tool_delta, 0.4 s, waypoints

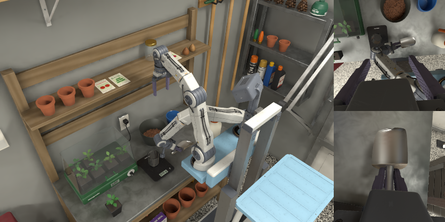R 75 1430 1260, 49 78 38, 74 -15 -66, 17. L -34 954 1285, 0 100 0, 76 0 65, 80. Camera 1521, 0 65 76, 100 0 0

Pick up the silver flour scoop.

R560466418500455467483 L500500500
